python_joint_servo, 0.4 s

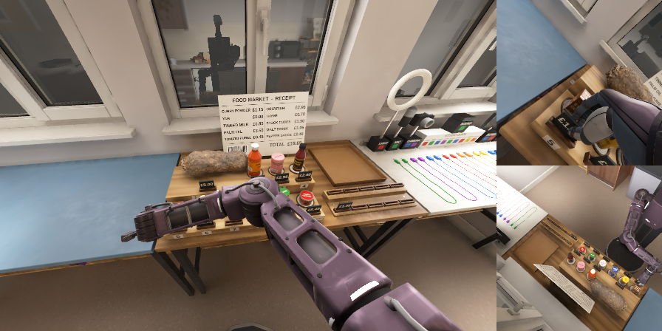R joints 76 -12 -103 79 37 -81 96, 475 203 81, 7 -2 -100, 99 9 6, 6, tips 13 29 105, 20 48 105, 5 47 105, -8 36 47, -18 35 43. Torso joints 677. Base. Head -8 40. Camera 135 -11 608, 75 -10 -65, -13 -99 0
arm.servo_j([1.330, -0.210, -1.791, 1.378, 0.648, -1.418, 1.671])
arm.gripper.move(0.006)
arm.move_thumb(0.013, 0.029, 0.105)
arm.move_index(0.020, 0.048, 0.105)
arm.move_middle(0.005, 0.047, 0.105)
arm.move_ring(-0.008, 0.036, 0.047)
arm.move_little(-0.018, 0.035, 0.043)
torso.move(0.677)
base.move(0.000, 0.000, 0.000)
head.move(-0.131, 0.706)

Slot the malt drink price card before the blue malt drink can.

arm.servo_j([1.589, -0.060, -1.844, 1.656, 0.848, -1.416, 1.775])
arm.gripper.move(0.020)
arm.move_thumb(0.013, 0.023, 0.105)
arm.move_index(0.020, 0.056, 0.105)
arm.move_middle(0.005, 0.056, 0.105)
arm.move_ring(-0.008, 0.034, 0.052)
arm.move_little(-0.018, 0.034, 0.046)
